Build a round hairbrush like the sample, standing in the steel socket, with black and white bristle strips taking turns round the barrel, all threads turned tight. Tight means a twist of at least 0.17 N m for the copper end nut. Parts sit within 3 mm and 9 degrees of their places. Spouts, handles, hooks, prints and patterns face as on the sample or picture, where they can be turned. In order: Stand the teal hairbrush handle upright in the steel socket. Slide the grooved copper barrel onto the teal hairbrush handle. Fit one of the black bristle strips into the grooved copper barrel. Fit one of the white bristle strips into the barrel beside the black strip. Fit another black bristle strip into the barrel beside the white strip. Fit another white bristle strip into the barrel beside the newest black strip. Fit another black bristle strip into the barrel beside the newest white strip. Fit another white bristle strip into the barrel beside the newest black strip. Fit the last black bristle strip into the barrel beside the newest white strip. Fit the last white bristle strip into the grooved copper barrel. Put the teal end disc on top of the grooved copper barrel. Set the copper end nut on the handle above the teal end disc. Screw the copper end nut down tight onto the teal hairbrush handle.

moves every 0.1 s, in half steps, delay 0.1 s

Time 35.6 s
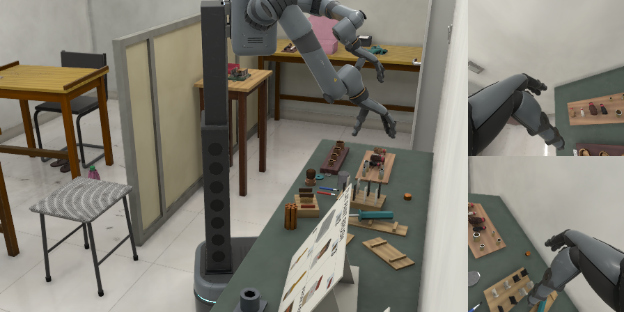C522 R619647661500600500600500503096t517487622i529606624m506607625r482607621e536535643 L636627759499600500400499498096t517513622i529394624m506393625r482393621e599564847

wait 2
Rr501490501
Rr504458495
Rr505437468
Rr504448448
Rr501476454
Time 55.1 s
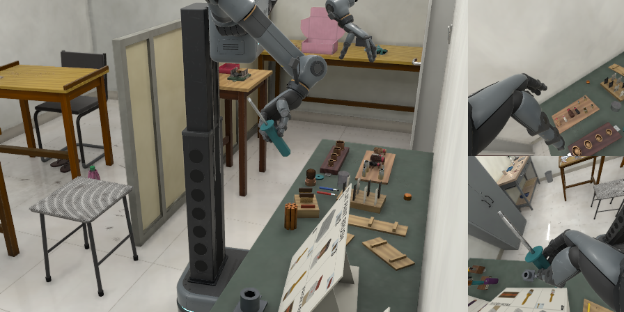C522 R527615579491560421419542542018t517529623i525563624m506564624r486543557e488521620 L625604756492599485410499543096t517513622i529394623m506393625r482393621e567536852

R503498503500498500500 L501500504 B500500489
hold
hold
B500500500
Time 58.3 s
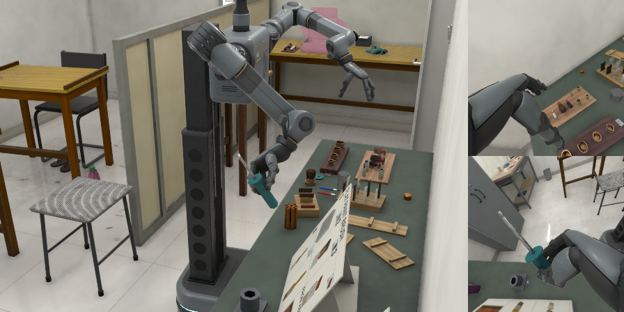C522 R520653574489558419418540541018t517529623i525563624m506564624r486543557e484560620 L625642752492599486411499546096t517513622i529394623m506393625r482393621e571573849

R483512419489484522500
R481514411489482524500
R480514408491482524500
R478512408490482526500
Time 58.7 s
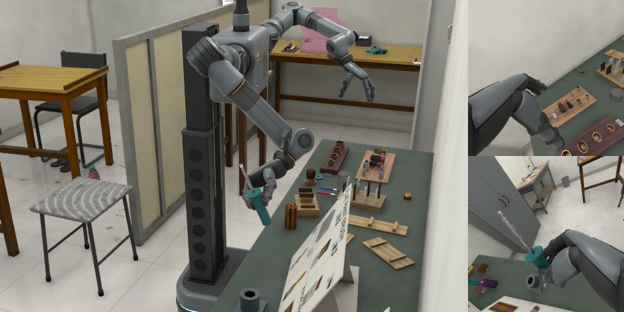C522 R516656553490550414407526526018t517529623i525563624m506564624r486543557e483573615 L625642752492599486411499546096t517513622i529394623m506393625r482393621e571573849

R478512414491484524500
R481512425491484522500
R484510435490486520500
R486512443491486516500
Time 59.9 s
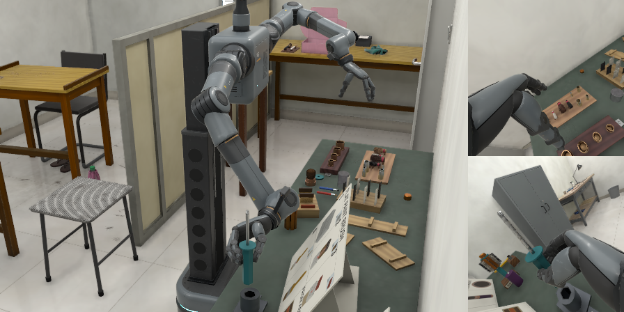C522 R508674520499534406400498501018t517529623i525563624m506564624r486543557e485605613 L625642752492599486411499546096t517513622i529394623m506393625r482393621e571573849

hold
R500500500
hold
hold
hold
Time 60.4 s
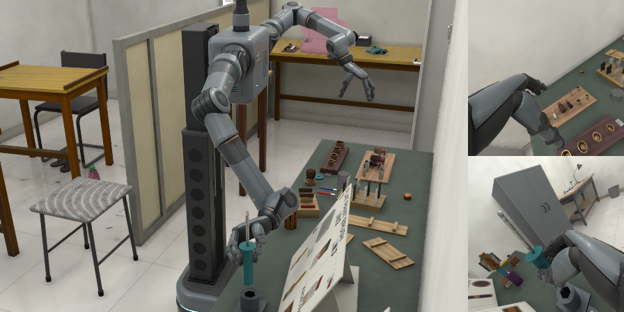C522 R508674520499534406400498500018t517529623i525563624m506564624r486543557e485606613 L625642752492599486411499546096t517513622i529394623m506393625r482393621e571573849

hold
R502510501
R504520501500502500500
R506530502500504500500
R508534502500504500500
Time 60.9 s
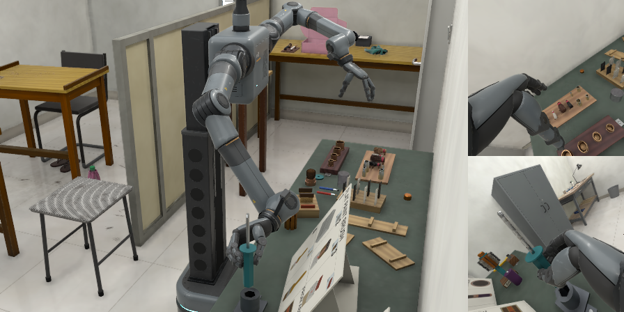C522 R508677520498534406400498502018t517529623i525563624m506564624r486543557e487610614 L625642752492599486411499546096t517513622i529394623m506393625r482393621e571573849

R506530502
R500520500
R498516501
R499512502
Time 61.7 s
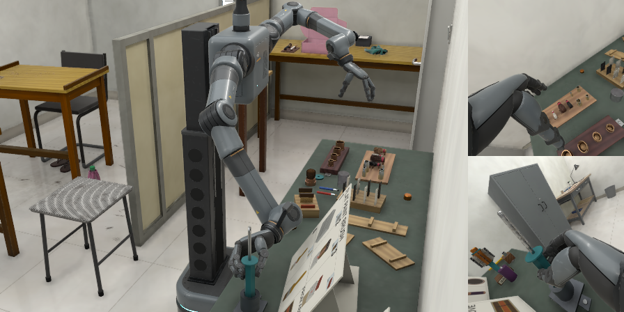C522 R509684520497534406400498503018t517529623i525563624m506564624r486543557e490616615 L625642752492599486411499546096t517513622i529394623m506393625r482393621e571573849

R499498502
hold
hold
R500508500
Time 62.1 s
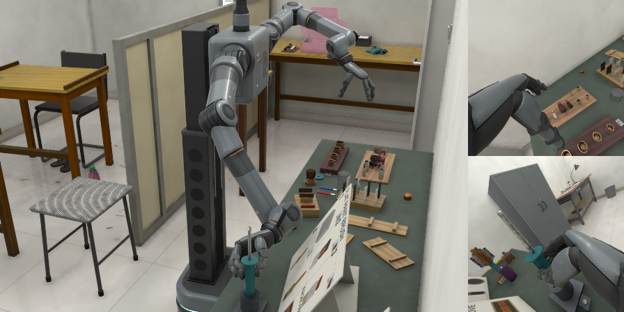C522 R509684520497534406400498503018t517529623i525563624m506564624r486543557e490616615 L625642752492599486411499546096t517513622i529394623m506393625r482393621e571573849

R500518500
R500528500
R500534500
R500530500t504524492
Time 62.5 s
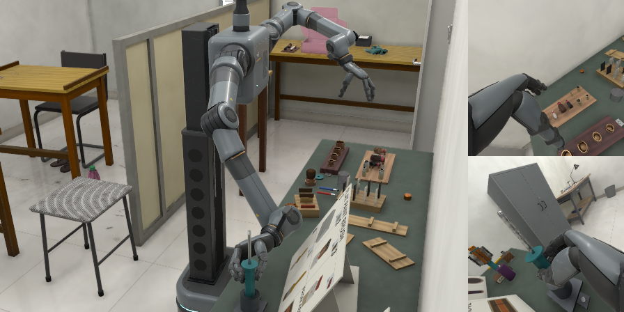C522 R509689520497534406400498503018t517529623i525563624m506564624r486543557e493622617 L625642752492599486411499546096t517513622i529394623m506393625r482393621e571573849

R499518502
R499506502
R500502500
hold
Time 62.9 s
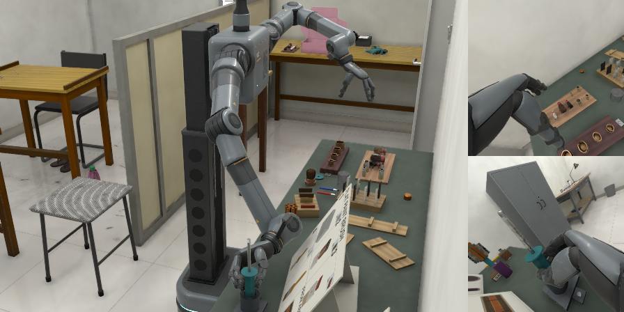C522 R509693520497534406400498503018t517529623i525563624m506564624r486543557e494624618 L625642752492599486411499546096t517513622i529394623m506393625r482393621e571573849

hold
Rt502518494i499491497m500492497
Rt501506498i500497499m500497499
Rt500499500i500501500m500501500
Rt500499500i500501500
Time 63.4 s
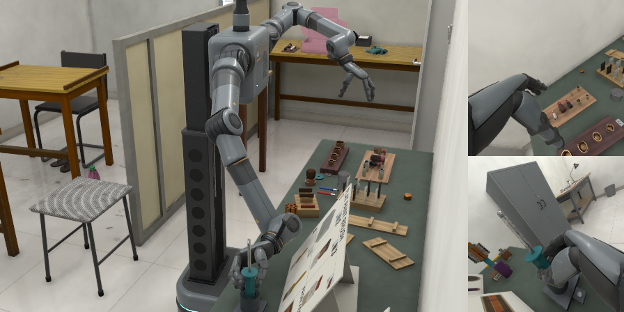C522 R509693520497534406400498503020t517528623i525564624m506564624r486543557e494624618 L625642752492599486411499546096t517513622i529394623m506393625r482393621e571573849

Rt500499500i500502500m500502500
Rt500499500i500502500m500502500
Rt500495500i501506500m500506500r500499502
Rt500490500i501510500m500510500r500499505
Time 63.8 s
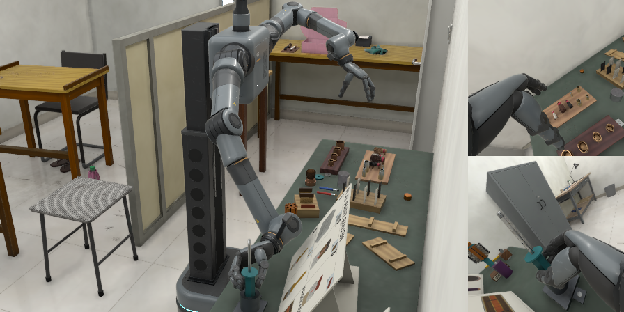C522 R509693520497534406400498503026t517525623i525567624m506568624r486543557e494624618 L625642752492599486411499546096t517513622i529394623m506393625r482393621e571573849

Ri501509500r500498506
Rt500495500r500498506
Rm500502500r500499505
Ri500501500
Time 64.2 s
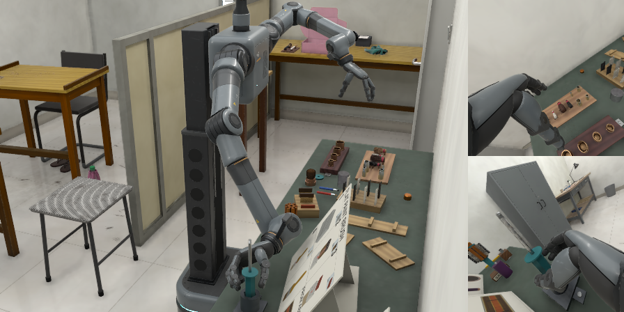C522 R509693520497534406400498503043t517517623i526576624m506576624r487540564e494624618 L625642752492599486411499546096t517513622i529394623m506393625r482393621e571573849

Rr500500502
hold
Rr500500501
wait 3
R500498515t500494500i501506500m500506500
R500494529
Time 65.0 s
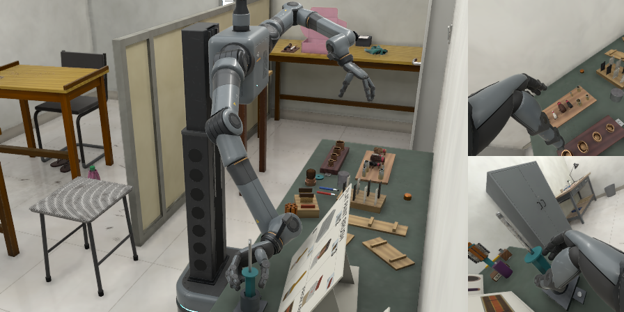C522 R509693520497534406400498503043t517517623i526576624m506577624r487540567e494624618 L625642752492599486411499546096t517513622i529394623m506393625r482393621e571573849

R500480542
R503464553
R505448552502506494500
R507440544505512491500
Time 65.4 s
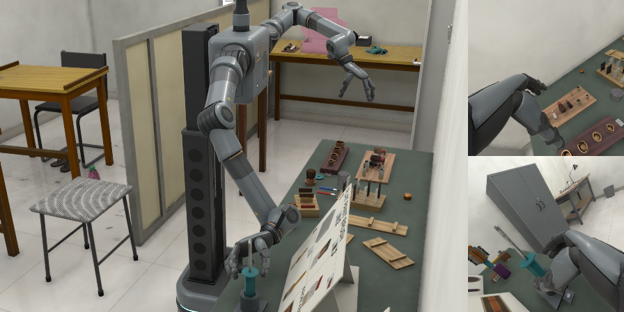C522 R509688529497534406400498503055t517511623i527582624m506582624r487540567e487616615 L625642752492599486411499546096t517513622i529394623m506393625r482393621e571573849

R511454533505516489500
R511474526504518487500
R514484529505520483500
R518484537508524480500
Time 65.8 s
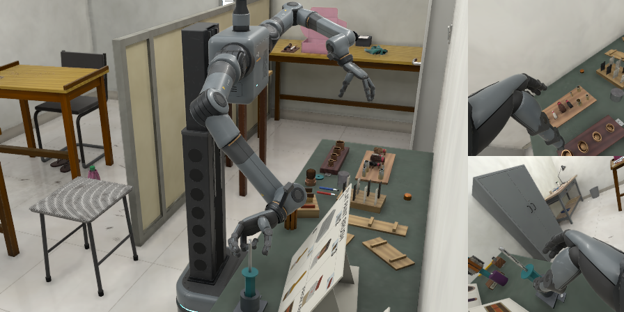C522 R511679537490538408401507513055t517511623i527582624m506583624r487540567e484607613 L625642752492599486411499546096t517513622i529394623m506393625r482393621e571573849

R519484541510528480500
R522486544510530480500
R523488547509530478500
R525490547511528478500
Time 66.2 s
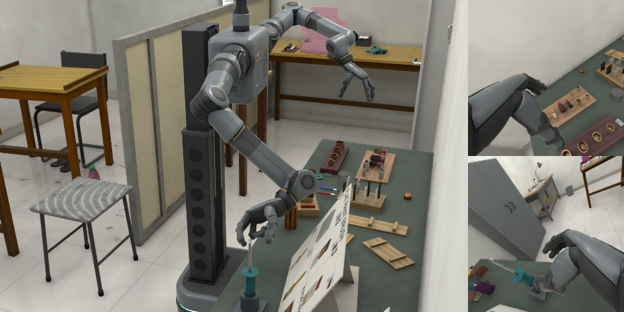C522 R515676546479546414408520533055t517511623i527582624m506583624r487540567e485604613 L625642752492599486411499546096t517513622i529394623m506393625r482393621e571573849

R525490547510528480500
R527490550510530480500
R525492554511530478500
R525492554513530479500e501488498
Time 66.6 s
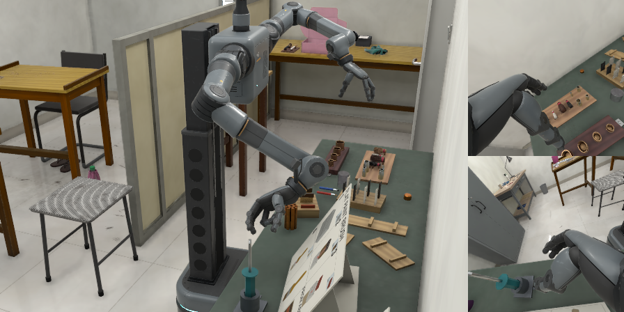C522 R520674558469556423422531554055t517511623i527582624m506583624r487540567e485603612 L625642752492599486411499546096t517513622i529394623m506393625r482393621e571573849

R527492554512530481500e507478496
R527492554510528480500e510476495
R527492554511530478500e501482498
R527492554513530479500
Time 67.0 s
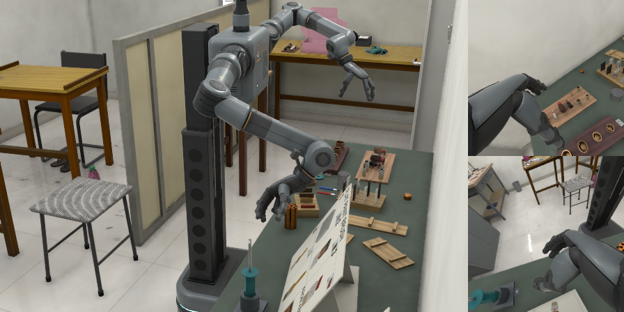C522 R527673572463569437444537574055t517511623i527582624m506583624r487540567e486598612 L625642752492599486411499546096t517513622i529394623m506393625r482393621e571574849

R527492556513530479500
R527492556512530481500
R525492556512530481500
R525492556510528480500
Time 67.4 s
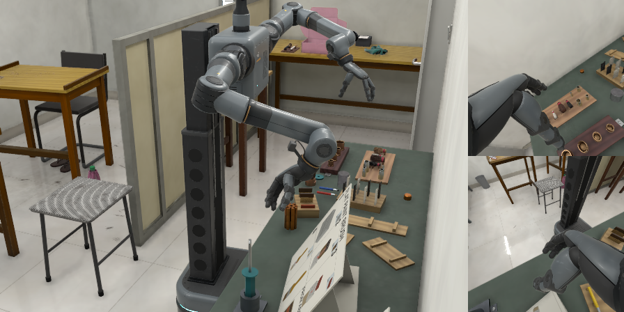C522 R533671585462580453468537587055t517511623i527582624m506583624r487540567e484595612 L625642752492599486411499546096t517513622i529394623m506393625r482393621e571574849

R525492554511530478500
R524494553511530478500
R522496551510530480500
R521496548511530478500e479482506
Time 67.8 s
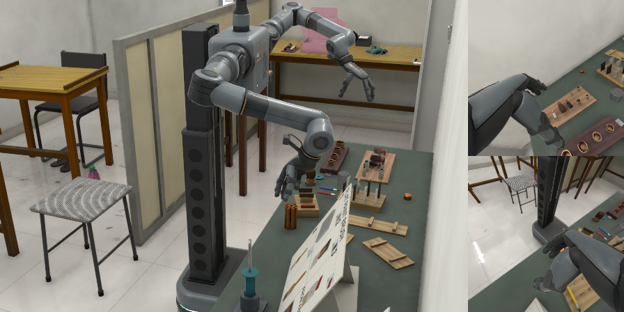C522 R538670596466587465490534594055t517511623i527582624m506583624r487540567e481591612 L625642752492599486411499546096t517513622i529394623m506393625r482393621e571574849

R520498546511530478500
R516500545510528480500
R516504543511528478500
R515506540511530478500
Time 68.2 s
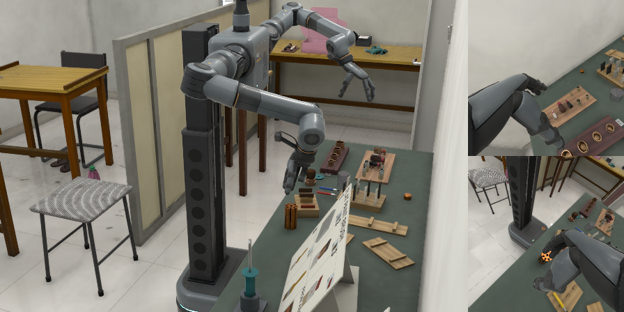C522 R543670609475595480519525595055t517511623i527582624m506583624r487540567e474587615 L625642752492599486411499546096t517513622i529394623m506393625r482393621e571574849

R510508535510530480500
R508512530510530480500
R506516527510530480500
R505520525510528480500
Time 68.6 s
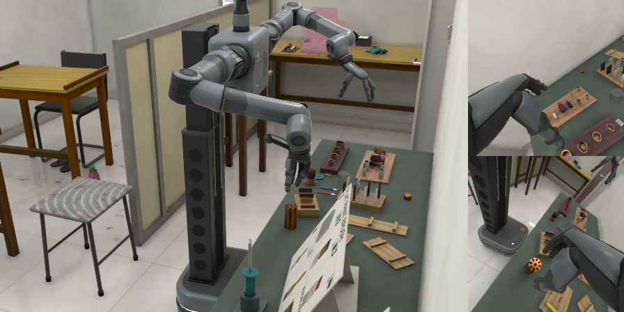C522 R546672616485598491541515590055t517511623i527582624m506583624r487540567e466593618 L625642752492599486411499546096t517513622i529394623m506393625r482393621e571574849

R502528520508526481500e461532526
R502534515507524483500e466522523
R501534511505514489500
R501530504
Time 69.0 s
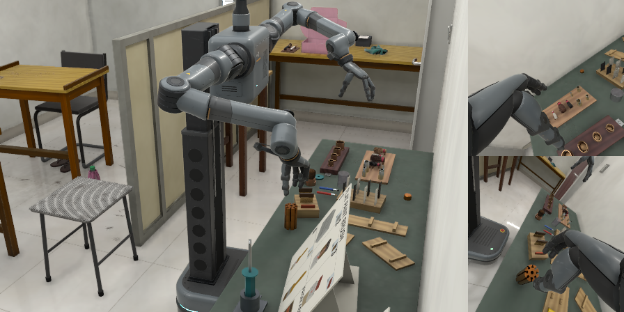C522 R547679621499600500561501579055t517511623i527582624m506583624r487540567e456601624 L625642752492599486411499546096t517513622i529394623m506393625r482393621e571574849

R502518501
R500506500
hold
hold
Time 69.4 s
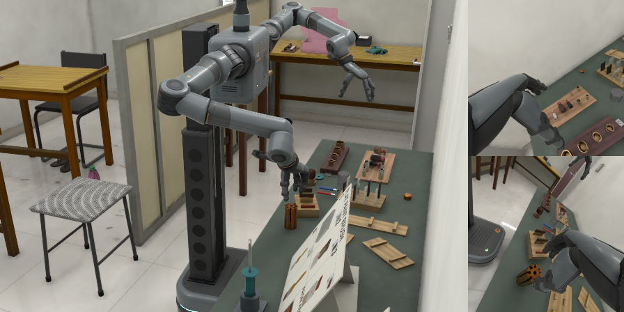C522 R547682621500600500561500579055t517511623i527582624m506583624r487540567e457602624 L625642752492599486411499546096t517513622i529394623m506393625r482393621e571573849

hold
hold
R499508498500502500500
R497518495
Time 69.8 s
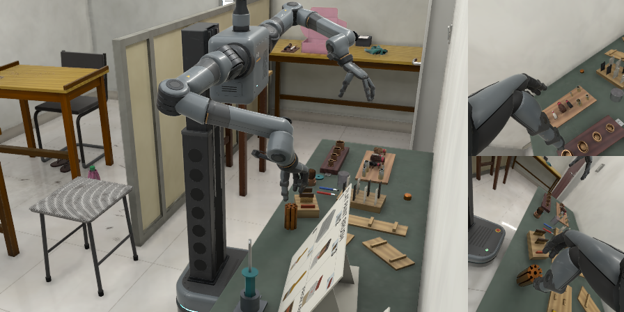C522 R547682621500600500561500579055t517511623i527582624m506583624r487540567e457602624 L625642752492599486411499546096t517513622i529394623m506393625r482393621e571573849

R495530494
R497540495
R499542498
R500536500
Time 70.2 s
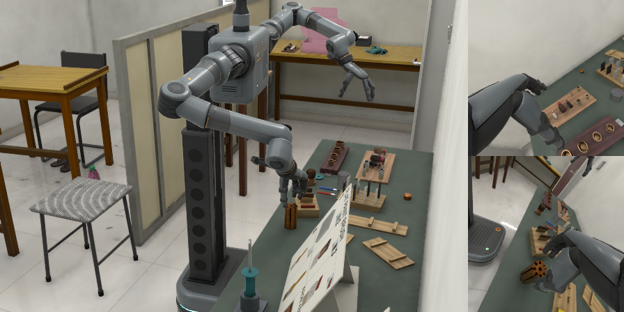C522 R547689620500600500562500578055t517511623i527582624m506583624r487540567e458605624 L625642752492599486411499546096t517513622i529394623m506393625r482393621e571573849

R500526500
R500518500
hold
hold
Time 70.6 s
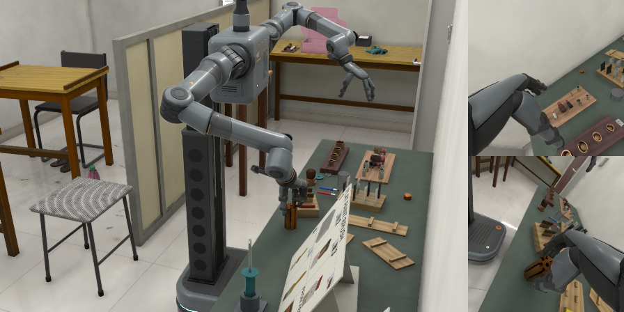C522 R547695620500600500562500579055t517511623i527582624m506583624r487540567e459608624 L625642752492599486411499546096t517513622i529394623m506393625r482393621e571573849

hold
Rt500507500i499495500m500495500
R500500500
Ri499495500m500495500
Rt500504500i500495500m500495500
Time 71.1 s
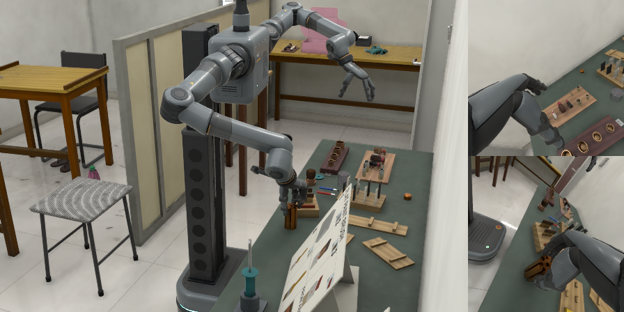C522 R547695620500600500562500579045t517516623i526578624m506578624r487540567e459608624 L625642752492599486411499546096t517513622i529394623m506393625r482393621e571573849

Rt500503500i500496500m500495500
Rt500503500i500496500m500495500
Rt500503500i500496500m500495500
Rt500499500i500496500m500495500
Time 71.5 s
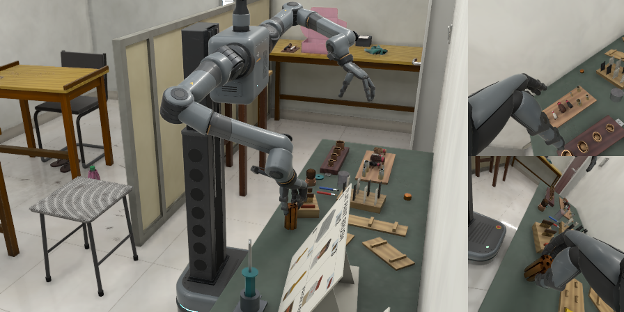C522 R547695620500600500562500579037t517519624i526573624m506573625r487540567e459608624 L625642752492599486411499546096t517513622i529394623m506393625r482393621e571573849

Ri500496500m500501500
Rt500504500i500499500m500499500
Rt500511499i500499500m500497499r500500498
Rt501514498i500497499m500494498r500500497
Rt501510498i500497499m500495498
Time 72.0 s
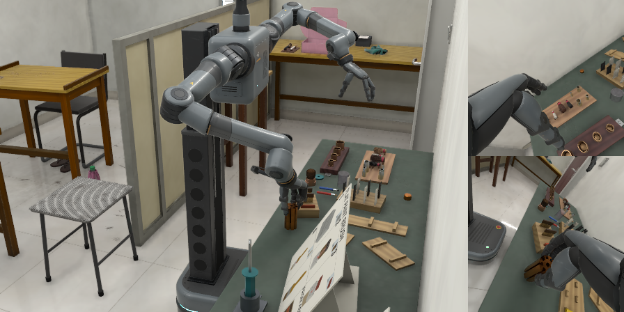C522 R547695620500600500562500579036t517520624i526572625m506572625r487540566e459608624 L625642752492599486411499546096t517513622i529394623m506393625r482393621e571573849

Rt501510498i500496499m500494498r500500497
Rr500500497
hold
Rr500500497
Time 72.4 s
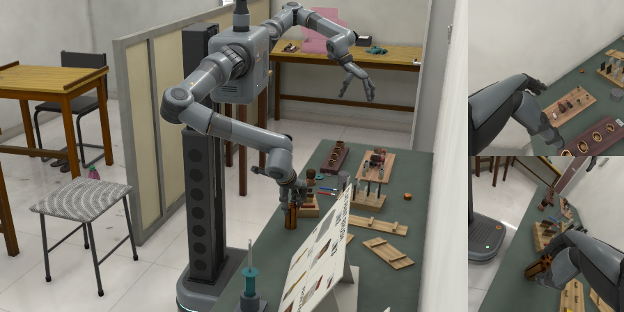C522 R547695620500600500562500579035t517520623i526572624m506572624r487540562e459608624 L625642752492599486411499546096t517513622i529394623m506393625r482393621e571573849

R500496500
R500490500
R500482500r500501498e499486498
R500474500e494480498
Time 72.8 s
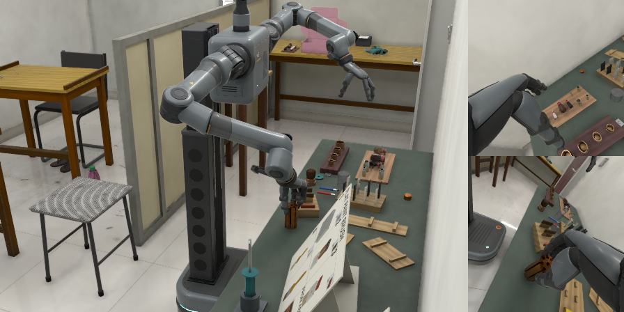C522 R547694620500600500562500578035t517520623i526572624m506572624r487540560e459607624 L625642752492599486411499546096t517513622i529394623m506393625r482393621e571573849

R499460502e492476500
R500442500r500501498
R500430500
R498428501t500511498i500495499r500501499
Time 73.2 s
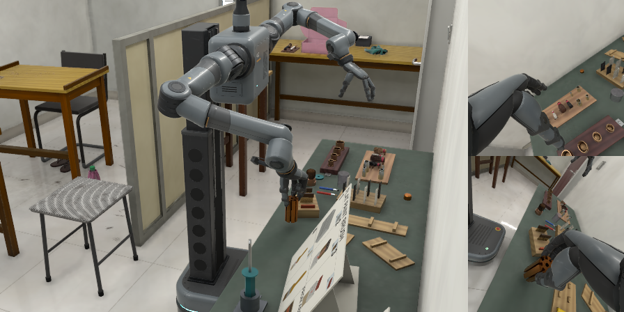C522 R547683620500600500562500578035t517520623i526571624m506572624r487542557e456601624 L625642752492599486411499546096t517513622i529394623m506393625r482393621e571574849

R498440501t500513498m500493498
R500458500t501514497i500494499m500492498
R500478500
Rt501514497
